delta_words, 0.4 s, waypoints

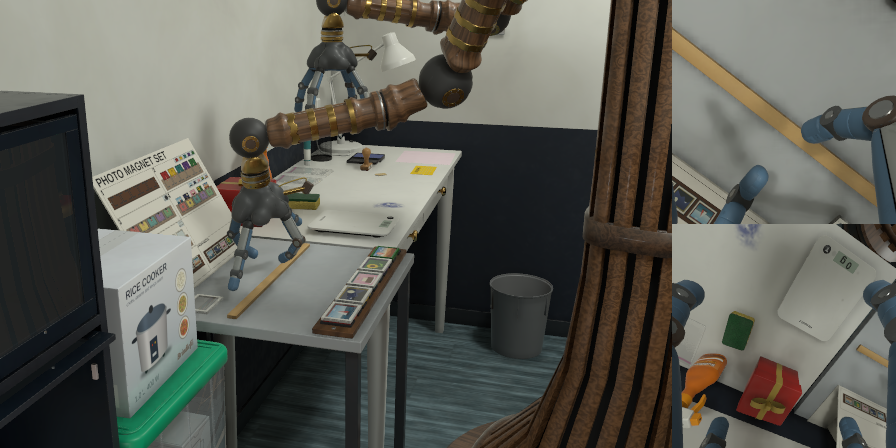R -11 328 2039, 0 100 0, -53 0 -85, 195, tips 0 -110 179, 109 0 179, 0 109 179, -109 0 179. L -149 579 1572, 10 98 17, 91 -2 -42, 53, tips 0 36 167, 146 0 158, 0 -37 166, -146 0 158. Base. Camera 631, 0 30 95, 100 0 0

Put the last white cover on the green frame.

R down 1 L left 48 down 16 near 6 tipaway 3 cw 2 open 1t500500500i500500500m500499500r500500500 B500500500
